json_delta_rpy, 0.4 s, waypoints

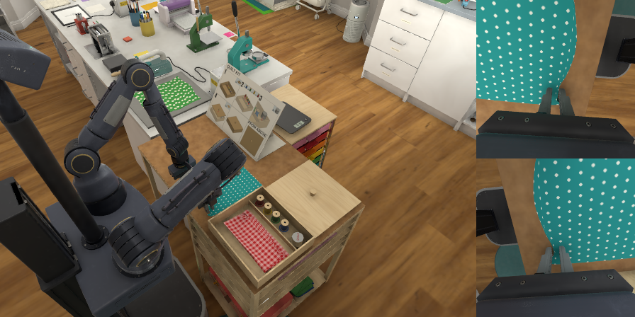R 377 -43 13, 3 0 -100, 100 0 3, 14. L 377 137 13, 4 -1 -100, -100 0 -4, 14. Base. Camera 9 -716 1156, 41 53 -74, 79 -61 0

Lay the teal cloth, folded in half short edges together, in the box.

{"right": {"position": {"x": 9.3, "y": -0.7, "z": -3.5}, "rotation": {"roll": -0.2, "pitch": -0.2, "yaw": -0.3}, "grip": 0.02}, "left": {"position": {"x": 9.2, "y": 1.0, "z": -2.7}, "rotation": {"roll": 0.0, "pitch": -0.1, "yaw": 0.5}, "grip": 0.02}, "base": {"forward": 0.0, "left": -0.3, "turn_left": 0.0}}
